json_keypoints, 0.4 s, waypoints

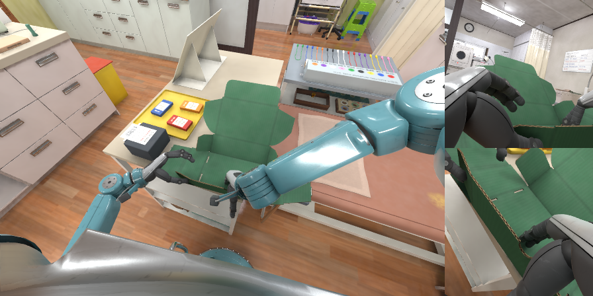R 330 28 34, -27 7 -96, 93 28 -24, 96, tips 15 -13 123, 21 106 124, 5 109 125. L 377 181 71, 11 -93 -34, -88 7 -48, 54, tips 15 -12 124, 21 -80 126, 4 -80 125. Base. Head 12 54. Camera 146 15 553, 57 12 -81, 21 -98 0
{"right": {"points": [362.1, 19.6, 149.0, 276.1, 12.0, 47.4, 384.0, 44.5, 19.9], "thumb": [14.7, -12.7, 122.6], "index": [21.4, 106.0, 124.1], "middle": [4.7, 108.8, 125.4]}, "left": {"points": [363.0, 293.0, 112.2, 344.5, 183.6, 53.6, 409.0, 178.7, 88.6], "thumb": [15.3, -11.6, 124.3], "index": [21.0, -80.1, 125.9], "middle": [4.1, -80.3, 124.9]}, "base": [0.0, 0.0, 0.000], "head": [0.208, 0.944]}

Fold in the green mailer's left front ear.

{"right": {"points": [364.5, 19.7, 140.6, 275.0, 11.3, 42.2, 381.6, 44.4, 10.8], "thumb": [15.2, -11.7, 122.9], "index": [21.4, 106.0, 124.3], "middle": [4.7, 115.3, 123.8]}, "left": {"points": [376.7, 238.9, 101.6, 359.7, 129.3, 43.6, 422.1, 124.8, 77.3], "thumb": [15.0, -14.5, 124.3]}, "base": [0.0, -0.1, 0.000]}
